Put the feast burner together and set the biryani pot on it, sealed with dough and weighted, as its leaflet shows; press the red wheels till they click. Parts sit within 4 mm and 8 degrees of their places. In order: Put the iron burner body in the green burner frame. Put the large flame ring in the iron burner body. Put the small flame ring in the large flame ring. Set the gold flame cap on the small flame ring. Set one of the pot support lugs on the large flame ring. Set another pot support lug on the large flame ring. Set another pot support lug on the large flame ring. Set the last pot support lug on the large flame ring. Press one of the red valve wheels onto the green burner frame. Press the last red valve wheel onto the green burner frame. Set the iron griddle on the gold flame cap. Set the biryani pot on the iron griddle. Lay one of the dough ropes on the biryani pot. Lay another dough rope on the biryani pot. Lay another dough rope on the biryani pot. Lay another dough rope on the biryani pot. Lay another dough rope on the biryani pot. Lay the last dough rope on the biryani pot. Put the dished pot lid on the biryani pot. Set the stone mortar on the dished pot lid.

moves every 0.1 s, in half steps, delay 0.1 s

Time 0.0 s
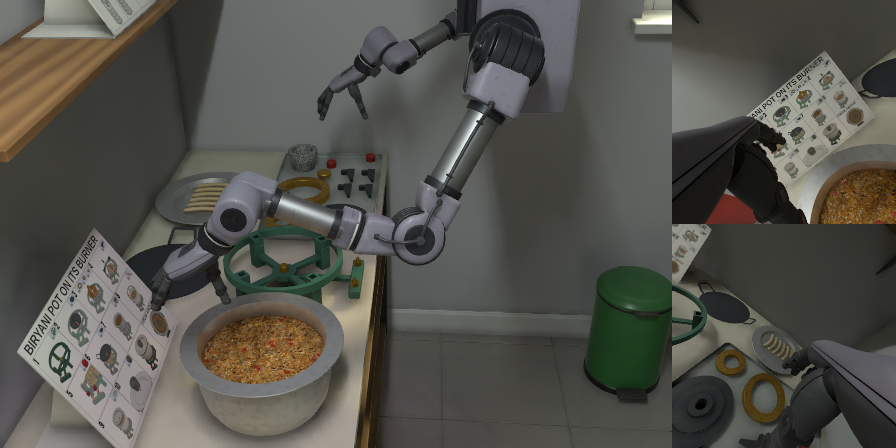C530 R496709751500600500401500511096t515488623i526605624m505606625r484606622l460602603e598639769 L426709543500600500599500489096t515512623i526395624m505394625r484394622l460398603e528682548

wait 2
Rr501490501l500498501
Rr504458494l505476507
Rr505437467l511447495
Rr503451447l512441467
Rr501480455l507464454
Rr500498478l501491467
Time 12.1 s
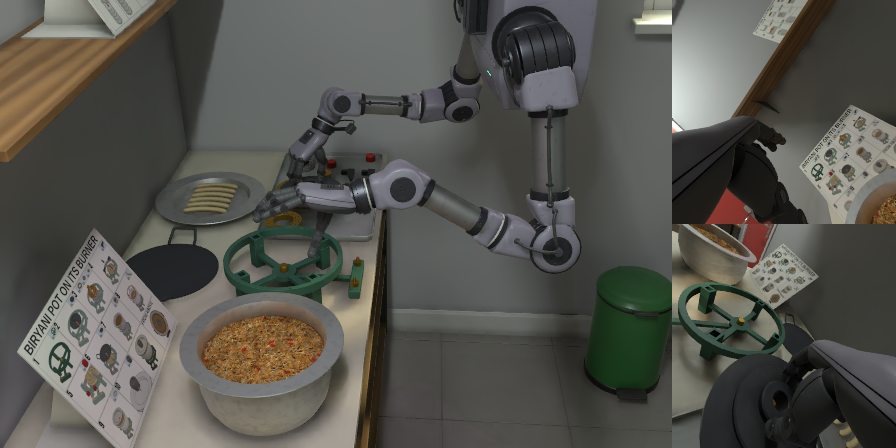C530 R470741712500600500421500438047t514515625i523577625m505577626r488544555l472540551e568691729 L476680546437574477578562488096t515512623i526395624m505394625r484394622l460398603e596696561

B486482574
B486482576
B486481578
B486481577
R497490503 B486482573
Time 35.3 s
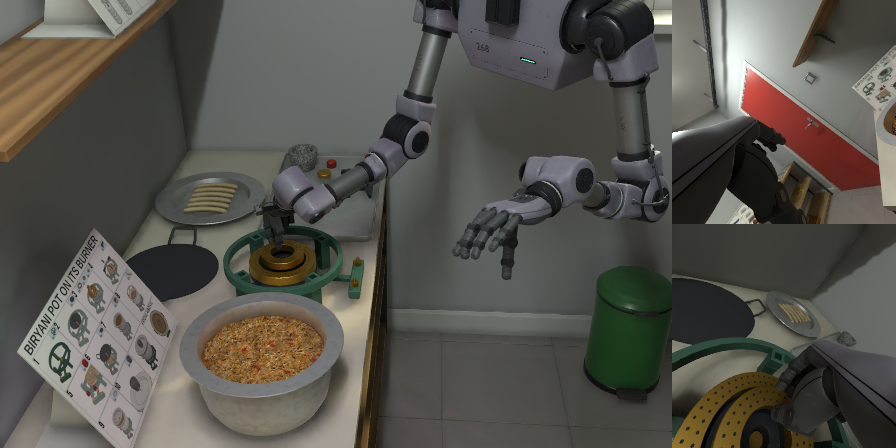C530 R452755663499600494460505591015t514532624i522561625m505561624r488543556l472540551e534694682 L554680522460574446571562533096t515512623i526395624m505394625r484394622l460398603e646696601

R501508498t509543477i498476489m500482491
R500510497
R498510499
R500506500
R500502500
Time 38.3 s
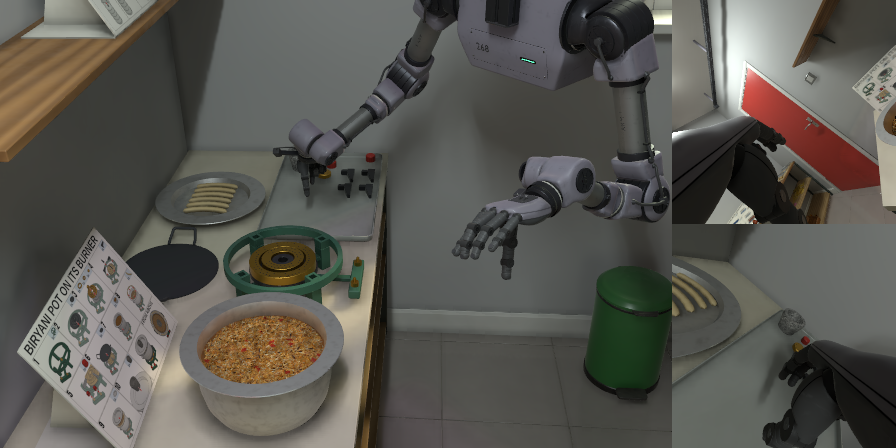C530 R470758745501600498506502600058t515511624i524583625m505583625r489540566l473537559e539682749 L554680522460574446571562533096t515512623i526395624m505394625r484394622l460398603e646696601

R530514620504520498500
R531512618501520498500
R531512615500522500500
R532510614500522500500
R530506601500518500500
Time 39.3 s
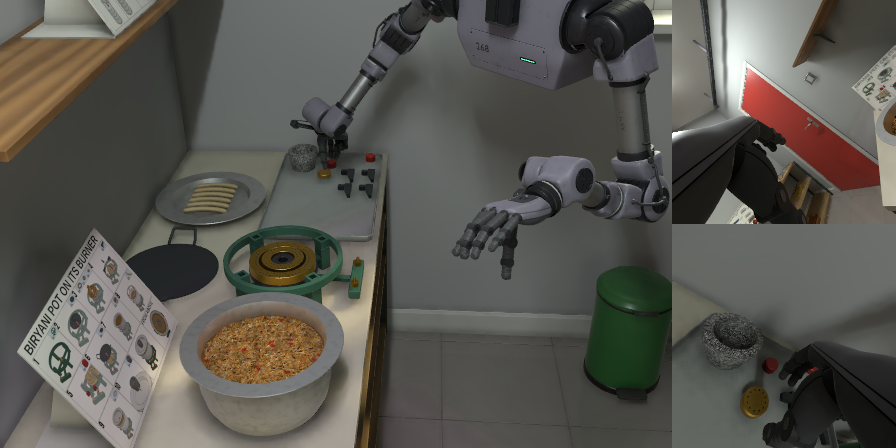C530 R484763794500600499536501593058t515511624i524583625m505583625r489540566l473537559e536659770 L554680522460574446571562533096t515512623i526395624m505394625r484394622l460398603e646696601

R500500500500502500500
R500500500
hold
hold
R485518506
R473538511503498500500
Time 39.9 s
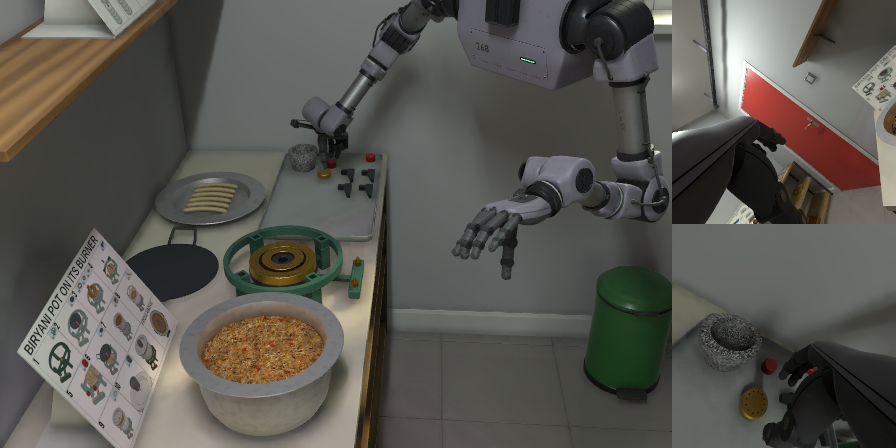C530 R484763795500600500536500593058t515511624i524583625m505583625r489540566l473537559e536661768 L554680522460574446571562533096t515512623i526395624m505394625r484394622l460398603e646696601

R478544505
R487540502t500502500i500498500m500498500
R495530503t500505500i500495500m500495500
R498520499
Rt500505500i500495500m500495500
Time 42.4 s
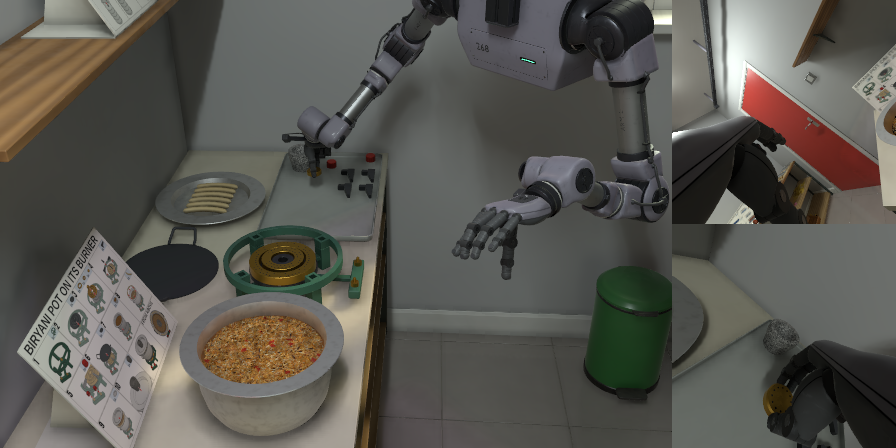C530 R472759769501600501496499600035t514522624i523572625m505571625r488542557l472539551e538666766 L554680522460574446571562533096t515512623i526395624m505394625r484394622l460398603e646696601

R474486379497450500500
R476484377499450502500
R477482378499450502500
R479480380497452500500
R479478380496452502500
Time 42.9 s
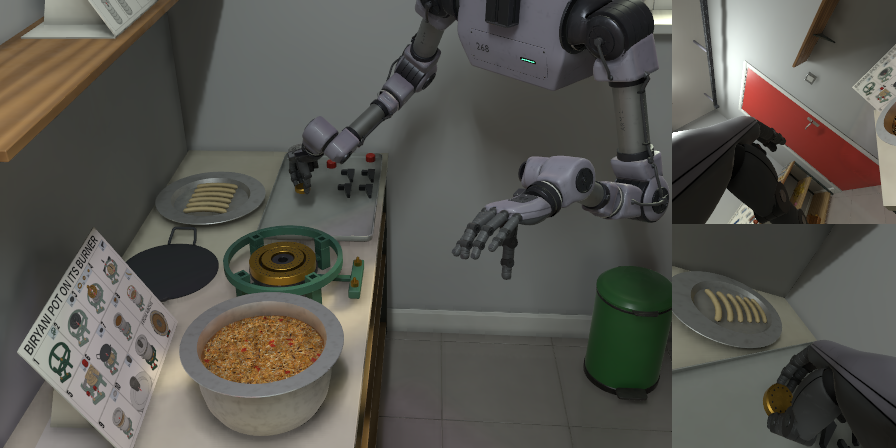C530 R465754733501600500447500585035t514522624i523572625m505571625r488543556l472540550e546682751 L554680522460574446571562533096t515512623i526395624m505394625r484394622l460398603e646696601

R480476378496452502500
R483476381497454500500
R484476379497456500500
R487476376497456500500
R488480375499458502500
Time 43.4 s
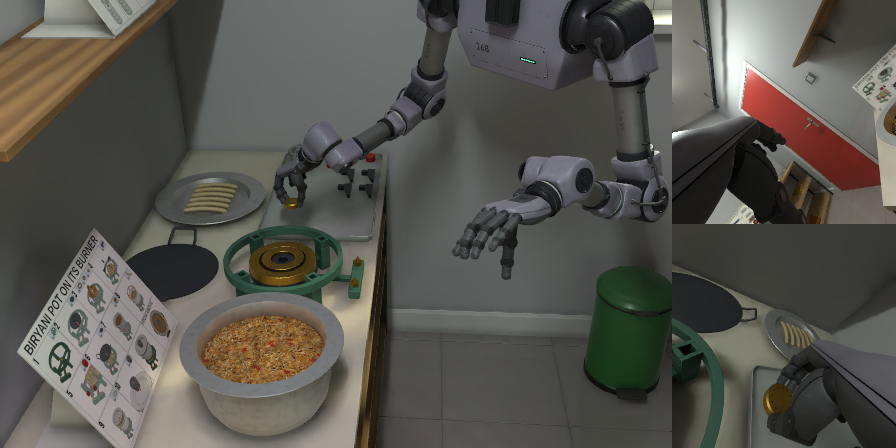C530 R460748702501600498418502557035t514522624i523572625m505571625r488543556l472540550e550691735 L554680522460574446571562533096t515512623i526395624m505394625r484394622l460398603e646696601

R490486379499462502500
R490490376499462502500
R491492377502464501500
R495500383502466501500
R496512394502470501500
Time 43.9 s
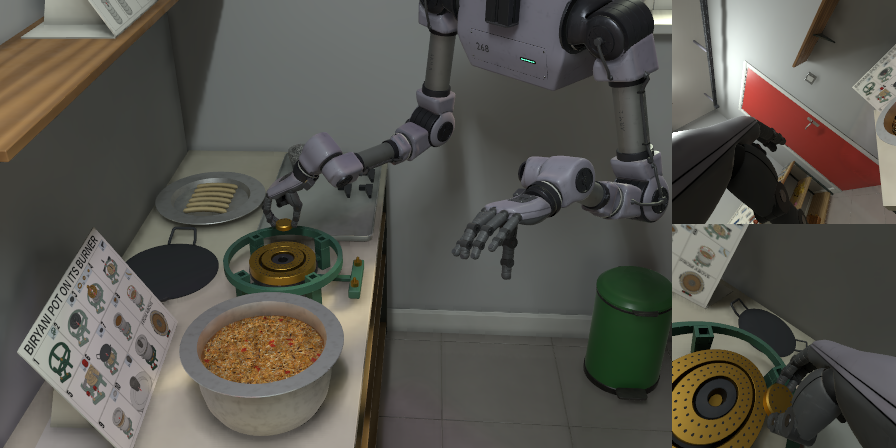C530 R457745669500600499403500525035t514522624i523572625m505571625r488543556l472540550e552699707 L554680522461574446571562533096t515512623i526395624m505394625r484394622l460398603e646696601

R498526422502478501500
R498540459499488502500
R499540486
R500526500
R500512500
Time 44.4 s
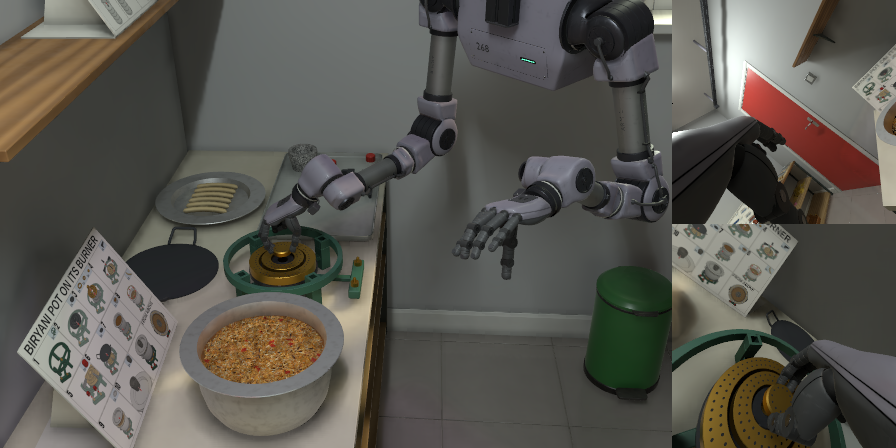C530 R457754654499600500401499511035t514522624i523572625m505571625r488543556l472540550e551699693 L554680522460574446571562533096t515512623i526395624m505394625r484394622l460398603e646696601

hold
hold
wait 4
R503502500
R503506500501500498500
R503510500
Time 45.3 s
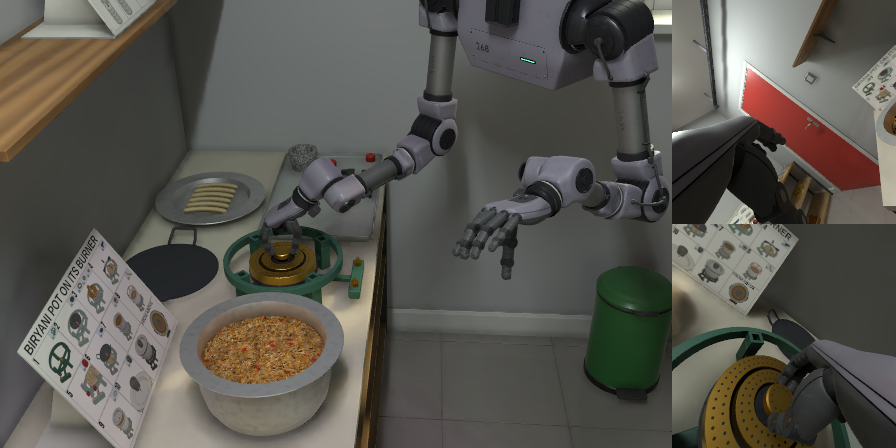C530 R457755654499600500401499511035t514522624i523572625m505571625r488543556l472540550e551699693 L554680522460574446571562533096t515512623i526395624m505394625r484394622l460398603e646696601

R500508500
R500506500
hold
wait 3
Rt504529491i499484496m500485495
R500498500t501507499i500496499m500496499
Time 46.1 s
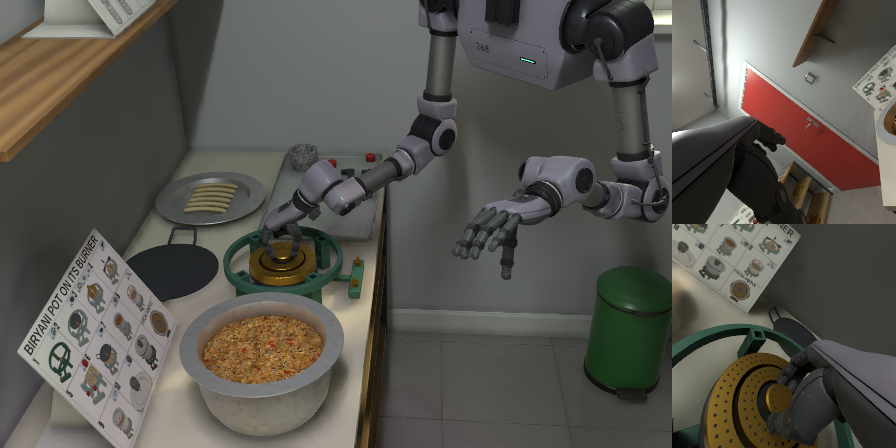C530 R457757654500600500401500511035t514522624i523572625m505572625r488543556l472540550e551699693 L554680522460574446571562533096t515512623i526395624m505394625r484394622l460398603e646696601

Rt500499500i500501500m500501500
R500496500
hold
R500494500t500500499i500501500m500501500
R500474500t500497500i500503500m500503500
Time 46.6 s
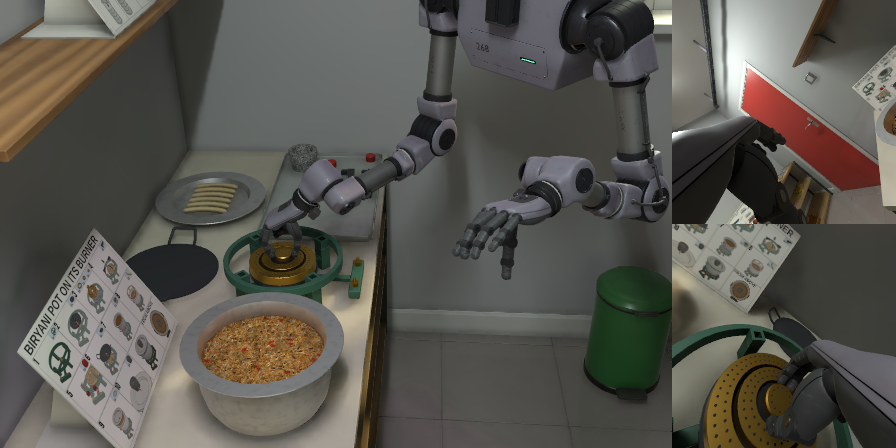C530 R457756654500600500401500511040t514519624i523574625m505573625r488543556l472540550e551699693 L554680522460574446571562533096t515512623i526395624m505394625r484394622l460398603e646696601

R500454500t500493500i501507500m500507500r500499504l500499503
R500454500t500492500i501509500m500509500r500498506l500499504
R500464500i501506500m500506500r500497507l500499505
R500480500t501498500i500501500m500502500r500499505l500499505
R500494500r500500504l500499504
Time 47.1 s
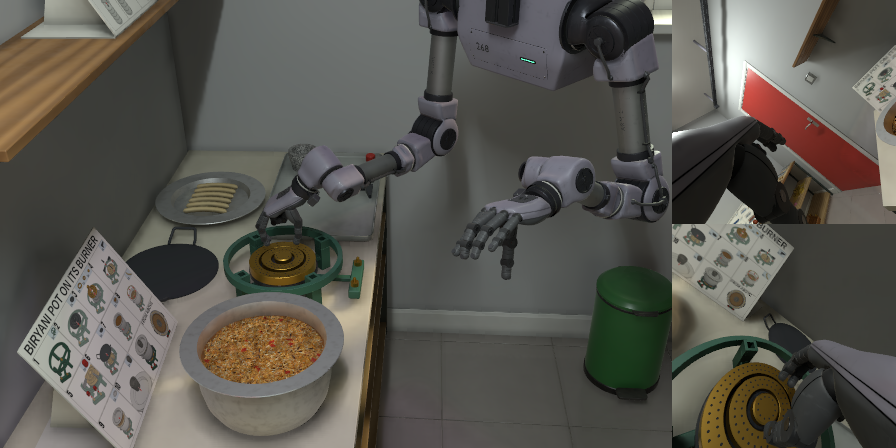C530 R457747654500600500401500511056t514512624i524583625m505582625r489540562l473539554e552699693 L554680522460574446571562533096t515512623i526395624m505394625r484394622l460398603e646696601

Rl500499503
hold
hold
Rt500498501i501503501m500495498
Rt500490501i501511501m500482489
Rt500483500i502518500m500468472
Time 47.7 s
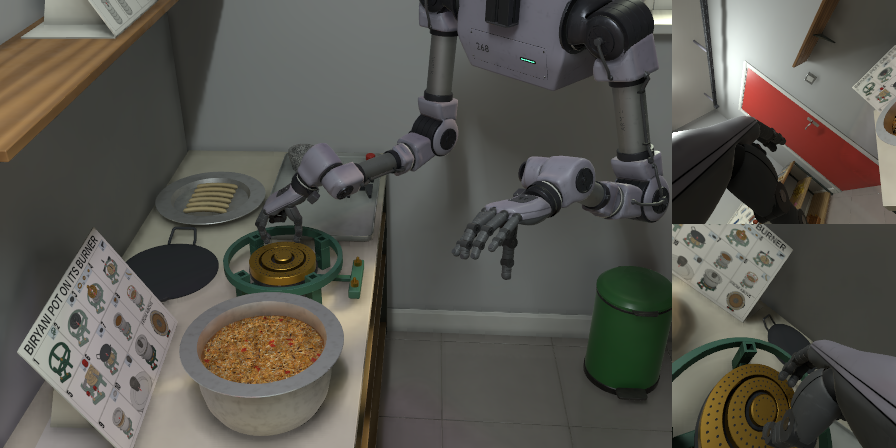C530 R457746654500600500401500511057t515510625i524584626m505578624r489540566l473538559e552699693 L554680522460574446571562533096t515512623i526395624m505394625r484394622l460398603e646696601

Rt500481498i502518498m500469461
Rt500486498m500482464
hold
hold
Rm500500497
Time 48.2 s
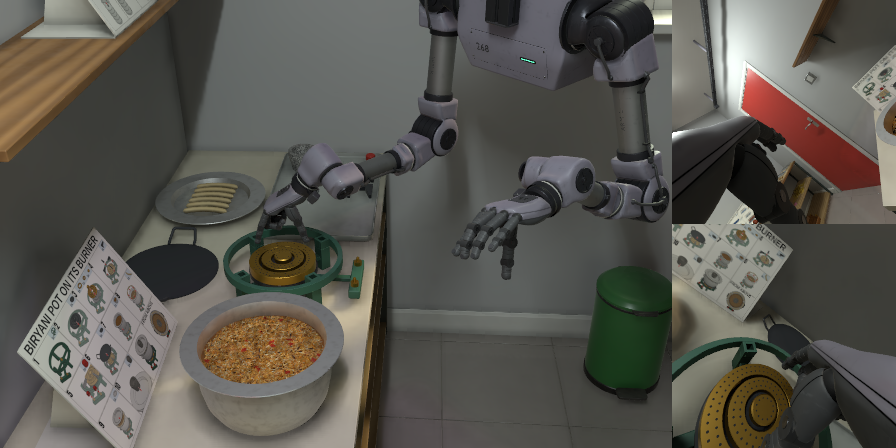C530 R457746654500600500401500511071t515488623i526604625m505543577r489540566l473538559e552699693 L554680522460574446571562533096t515512623i526395624m505394625r484394622l460398603e646696601

B500500499
B500502492
B500506480
B500511465
B500515453
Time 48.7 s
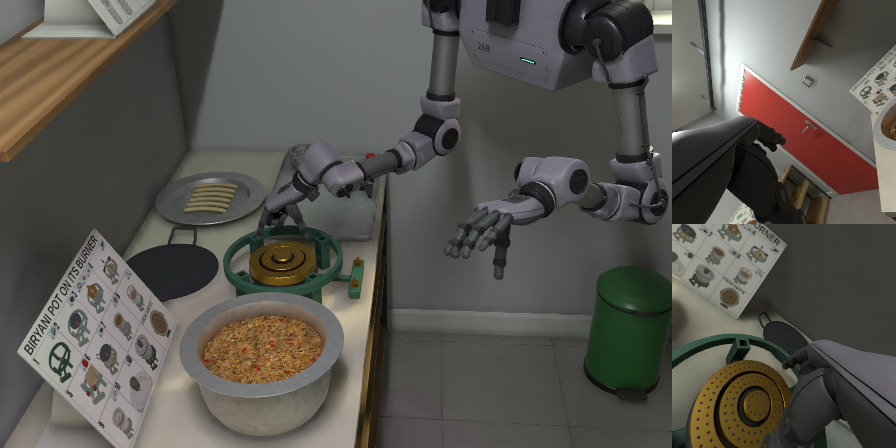C530 R458746659500600500401500515071t515488623i526604625m505543575r489540566l473538559e553699694 L549680523458574448573562530096t515512623i526395624m505394625r484394622l460398603e645696599

B499518442
B499519435
B500521428
B501522426
B500522428
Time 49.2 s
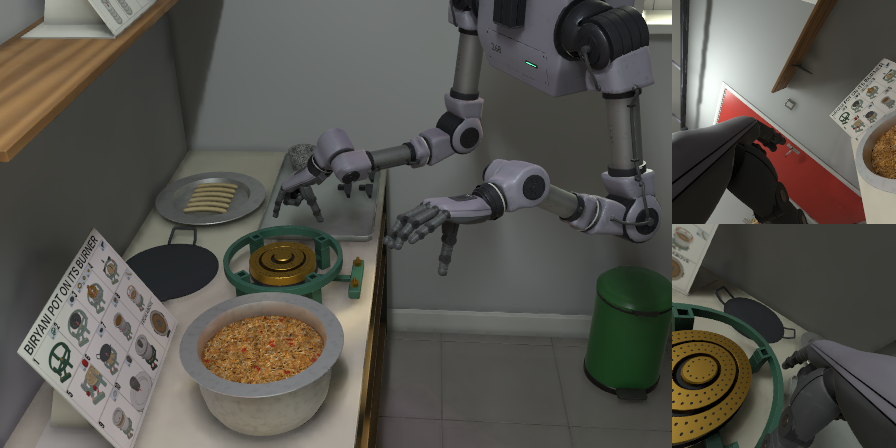C530 R467746684500600500407500538071t515488623i526605625m505543575r489540566l473538559e567699695 L524680530447574459578562512096t515512623i526395624m505394625r484394622l460398603e635696583

B500521431
B500519438
B500515449
B500511461
B500507474
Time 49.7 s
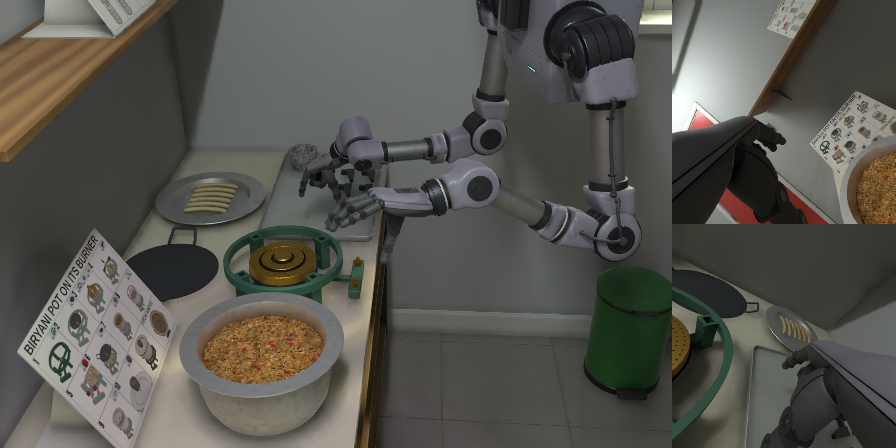C530 R482746707500600500419500559071t515488623i526605625m505543575r489540566l473538559e584699693 L500680544439574473578562493096t515512623i526395624m505394625r484394622l460398603e619696566

B500503488
hold
hold
hold
hold
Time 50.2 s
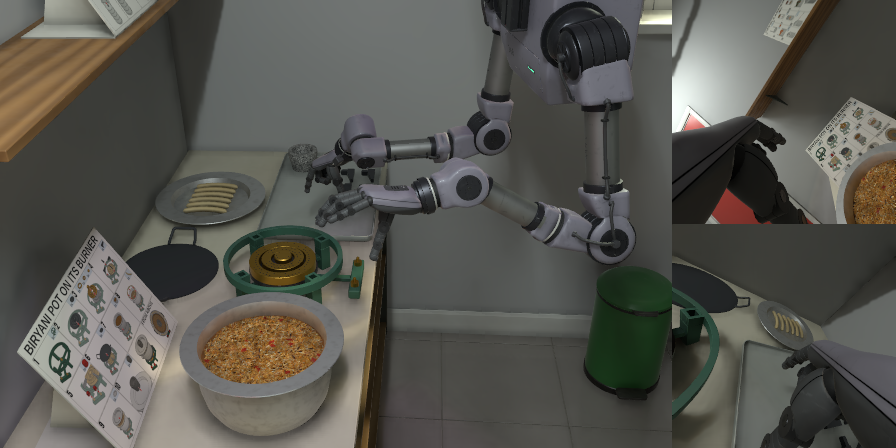C530 R484746709500600500421500561071t515488623i526605625m505543575r489540566l473538559e585699693 L498680546438574474578562491096t515512623i526395624m505394625r484394622l460398603e617696565

R508508525498512506500t500503501i499493501
R518518552494528510500t500506501i499491501
R529526580491540516500t500509501
R533532597489550522500t500506501i500496501
R539536609488556524500t500519502i499482501m500500497r500500499l500500499
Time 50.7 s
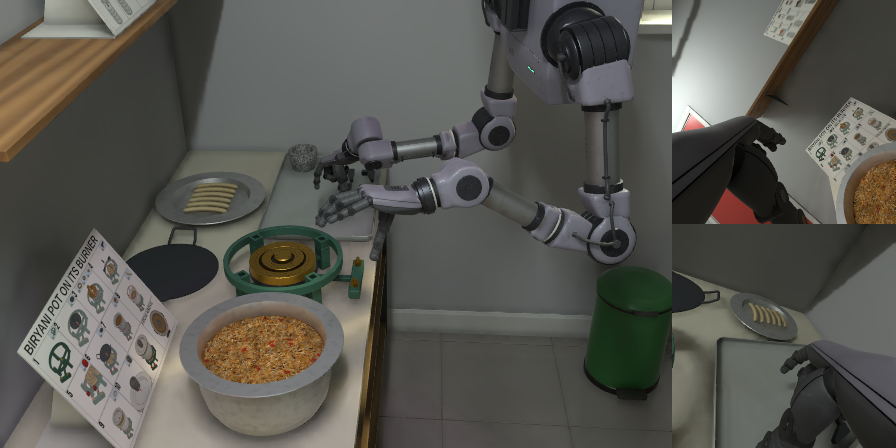C530 R488750721490599496437497578059t515496624i525596626m505543575r489540566l473538559e589699700 L498680545438574474578562491096t515512623i526395624m505394625r484394622l460398603e618696565

R542536614488560527500t500502500i500499500m500500499r500500501l500500501
R542536614487560528500t500506500i500496500r500499500l500501500
R545536611487560528500t500494499i501508499m500500502r500500501l500500501
R544534606488558527500t500496499m500500501
R542534599489554525500
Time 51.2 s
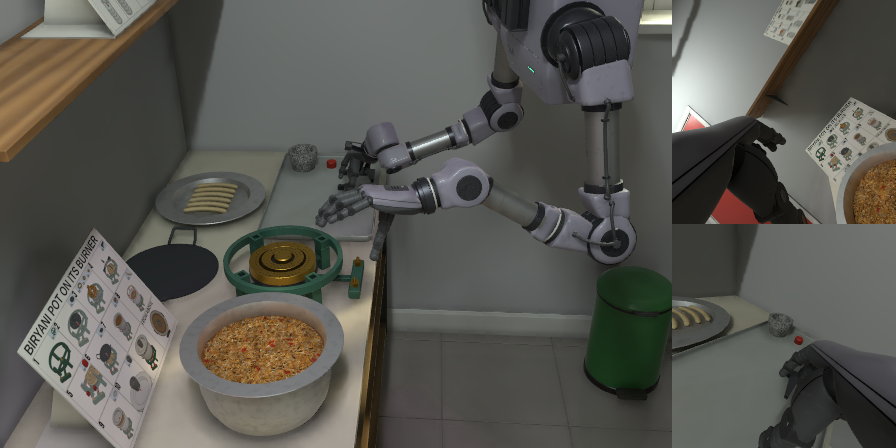C530 R499760752463593497489499599050t515502625i524591626m505543574r489540566l473538559e598696721 L498680546438574475578562491096t515512623i526395624m505394625r484394622l460398603e618696565

R532528577492542519500
R525522558493532515500t500499500
R513514532497518510500
R507508514499508504500
R503502503500504500500
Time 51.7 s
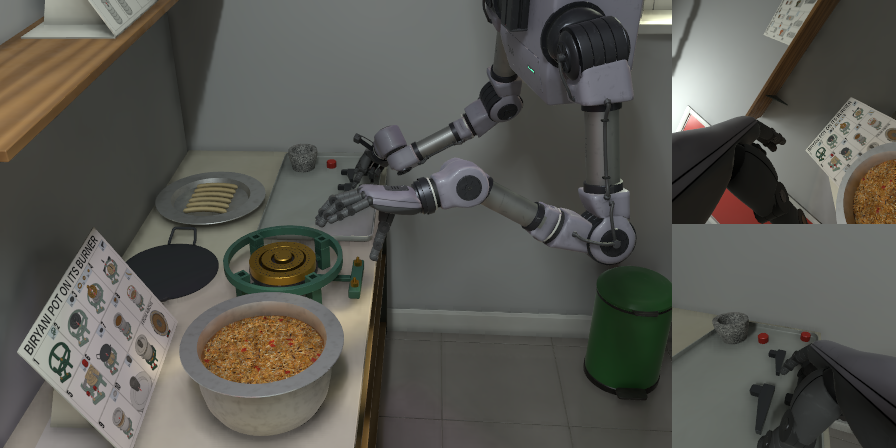C530 R505766769450587504518506598055t515499624i525593626m505543574r489540566l473538560e599693729 L498680546438574474578562491096t515512623i526395624m505394625r484394622l460398603e618696565

R500500500
hold
hold
hold
R487516502
R475534505
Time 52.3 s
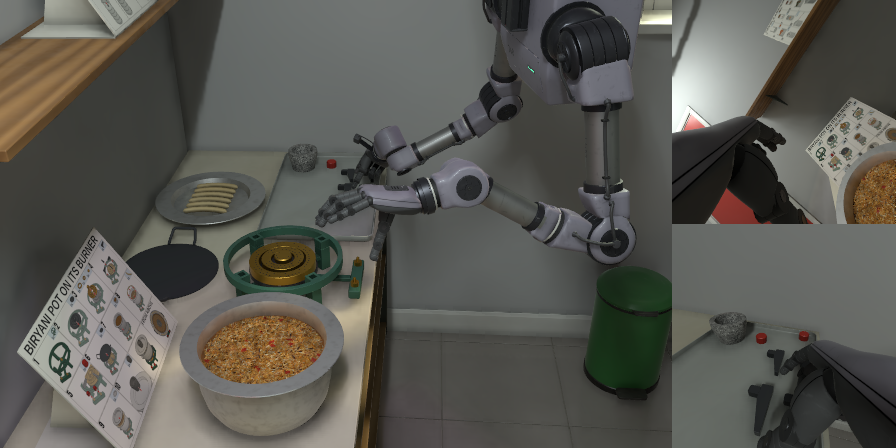C530 R505766769450587505519506598055t515499624i525593626m505543574r489540566l473538560e598693729 L498680546438574474578562491096t515512623i526395624m505394625r484394622l460398603e618696565

R476538503
R486536501t500501500i500499500
R496528502t500505500i500495500
R498518499
R500508500t500504500i500495500
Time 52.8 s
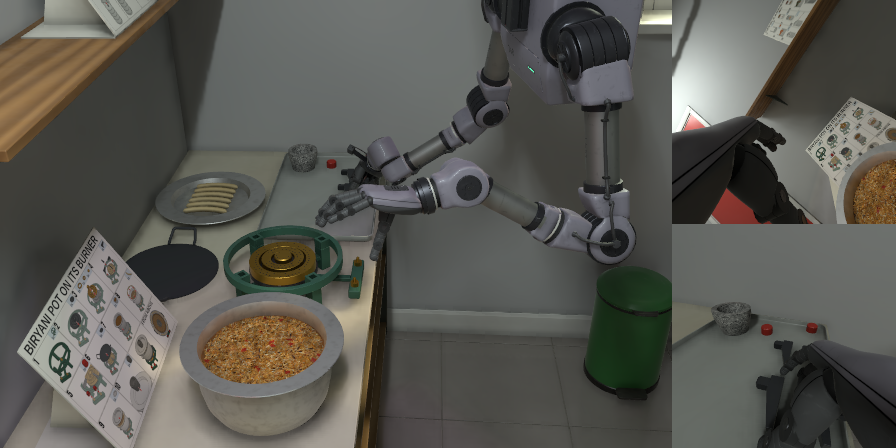C530 R501775770450587505519505598050t515502625i524590626m505543574r489540566l473538560e588694724 L498680546438574474578562491096t515512623i526395624m505394625r484394622l460398603e618696565

Rt500504500i500495500
Rt500504500
Rt500504500i500500499
Rt500506500i499493500r500500499
Rt501520499i498479498m500500497r500500497l500500498
Rt502533495i497466494
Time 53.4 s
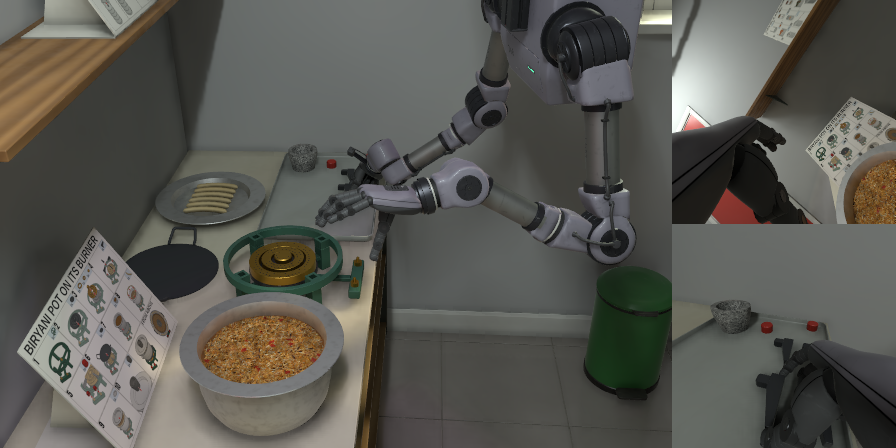C530 R501776770450587505519506598044t515506624i524586625m505543574r489540566l473538560e588694724 L498680546438574474578562491096t515512623i526395624m505394625r484394622l460398603e618696565

Rt503537494i497465492m500500497r500500497l500500497
R500496500t504539493i497464491m500500497r500500497
R500476500t505538493m500500497r500500497l500500498
R497454497501496498500m500500497r500500497l500500498
R485444484506482490500t508538493m500500497r500501497l500500498
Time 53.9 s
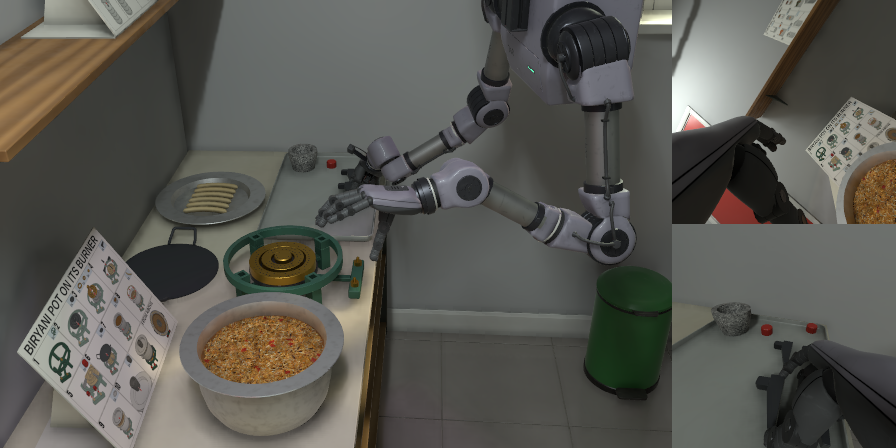C530 R501773769451587505519505598041t511508624i524584626m505543569r489540561l473538556e590694725 L498680545438574474578562491096t515512623i526395624m505394625r484394622l460398603e618696565

R472446465510468479500
R459462449513458472500m500500497r500501497l500501498
R454478440519452469500
R453488434522452468500
R453490434523450467500m500501498r500501499l500501498
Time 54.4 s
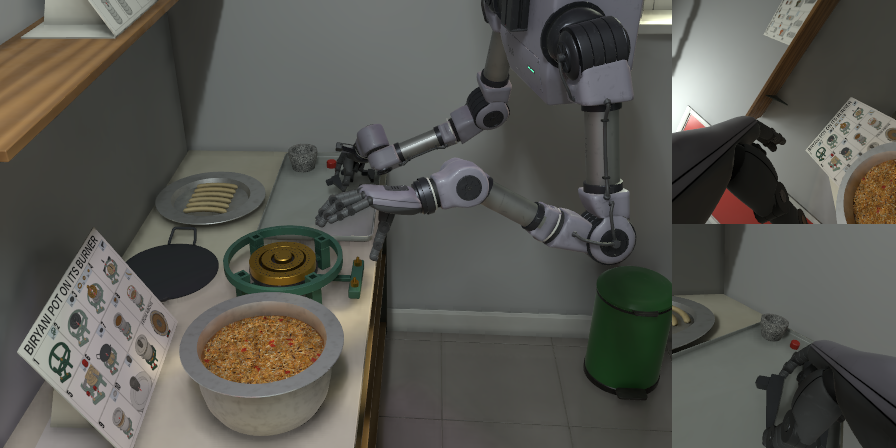C530 R491762756474596503479491597042t513507624i524584626m505543564r488542556l473539553e587696720 L498680546438574474578562491096t515512623i526395624m505394625r484394622l460398603e618696565

R457490437524450468500
R457488437527452471500
R458488435530452473500
R459484437532454475500
R462482439535454474500
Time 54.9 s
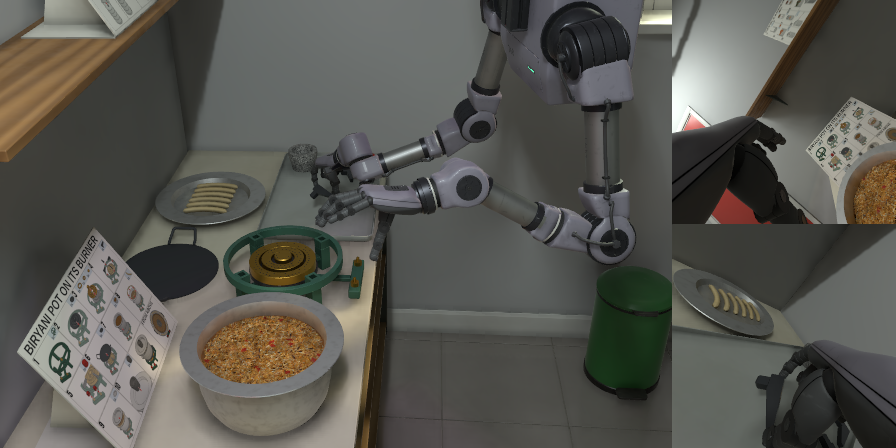C530 R481760741495598520439481577042t513507624i524584626m505545563r488543556l472539551e579697709 L498680545438574474578562491096t515512623i526395624m505394625r484394622l460398603e618696565

R461478441538454477500
R462476439541454480500t508538493l500501499
R465474442543456484500
R465470442542456488500
R468468444545458491500
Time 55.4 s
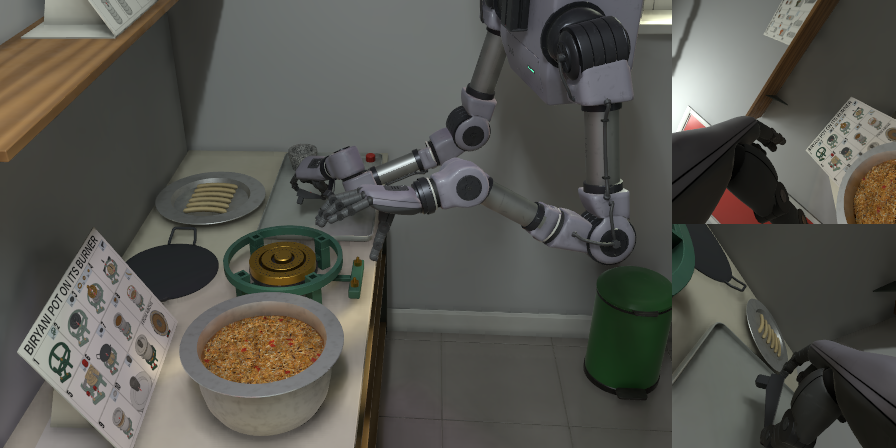C530 R471752726497584555410474535042t516507625i524584626m505545563r488543556l472540550e573697697 L498680545438574474578562491096t515512623i526395624m505394625r484394622l460398603e618696565

R468466444546458495500
R470466443547458498500t504538492
R475466450545460499500
R478470455541464501500
R483478467531472503500
